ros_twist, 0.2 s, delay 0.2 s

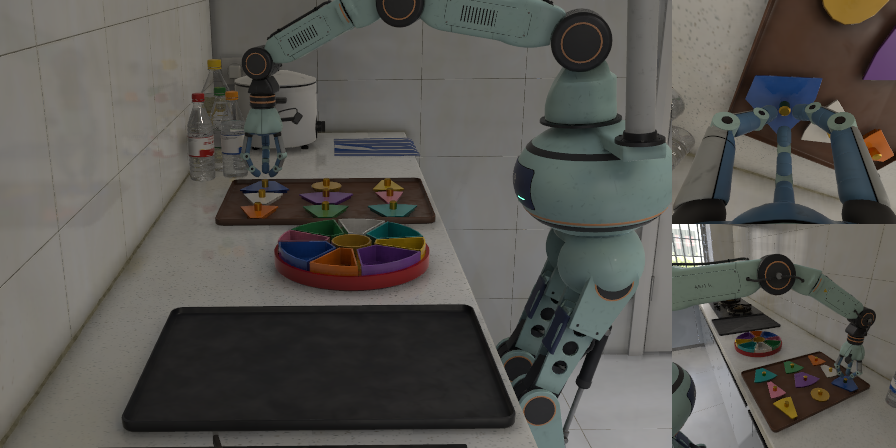R 662 -165 55, 1 0 -100, 0 100 0, 22, tips 0 -18 146, 17 10 146, -17 10 146. Base. Camera 495 1697 514, 0 -95 -30, -100 0 -1

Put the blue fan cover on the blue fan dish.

twist: {linear: {x: 0.001, y: 0.001, z: -0.016}, angular: {x: 0.00, y: 0.00, z: 0.00}}
gripper: {position: 0.009}
thumb: {thumb_x: 0.000, thumb_y: 0.013, thumb_z: 0.001}
index: {index_x: -0.010, index_y: -0.008, index_z: 0.000}
middle: {middle_x: 0.010, middle_y: -0.010, middle_z: 0.000}
cmd_vel: {linear: {x: 0.000, y: 0.000}, angular: {z: 0.00}}
